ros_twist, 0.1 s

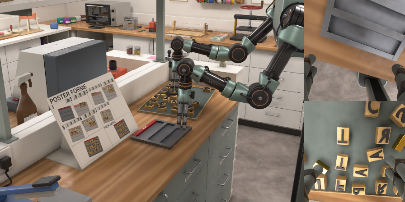R 601 -175 104, 0 0 -100, 1 100 0, 109, tips 0 -64 146, 12 62 147, -12 62 147. L 497 284 106, 0 0 -100, 0 -100 0, 126, tips 0 75 145, 12 -74 147, -12 -74 147. Base. Camera 315 1761 760, 20 -91 -36, -98 -22 0

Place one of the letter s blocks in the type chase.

right_twist: {linear: {x: 0.007, y: -0.244, z: -0.041}, angular: {x: 0.00, y: 0.00, z: 0.00}}
right_gripper: {position: 0.094}
right_thumb: {thumb_x: 0.000, thumb_y: 0.014, thumb_z: 0.003}
right_index: {index_x: 0.000, index_y: -0.038, index_z: 0.003}
right_middle: {middle_x: 0.000, middle_y: -0.038, middle_z: 0.003}
left_twist: {linear: {x: 0.000, y: 0.000, z: 0.000}, angular: {x: 0.00, y: 0.00, z: 0.00}}
left_gripper: {position: 0.126}
left_thumb: {thumb_x: 0.000, thumb_y: 0.000, thumb_z: 0.000}
left_index: {index_x: 0.000, index_y: 0.000, index_z: 0.000}
left_middle: {middle_x: 0.000, middle_y: 0.000, middle_z: 0.000}
cmd_vel: {linear: {x: 0.000, y: 0.000}, angular: {z: 0.00}}
